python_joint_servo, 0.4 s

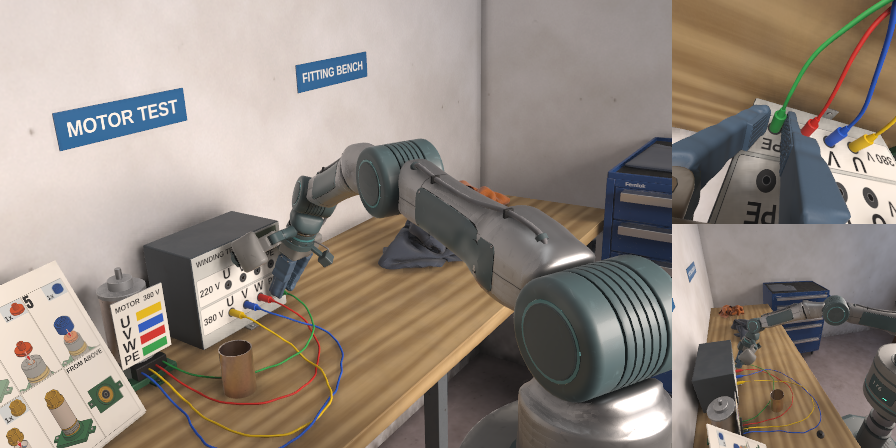R joints 29 76 39 22 45 -43, 809 -357 879, 45 6 -89, -3 100 5, 18. Torso joints 235. Camera -140 625 1498, 59 -74 -33, -80 -60 -6
arm.servo_j([0.509, 1.323, 0.675, 0.389, 0.793, -0.754])
arm.gripper.move(0.018)
torso.move(0.235)

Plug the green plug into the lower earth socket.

arm.servo_j([0.529, 1.155, 0.927, 0.434, 0.723, -0.827])
arm.gripper.move(0.039)
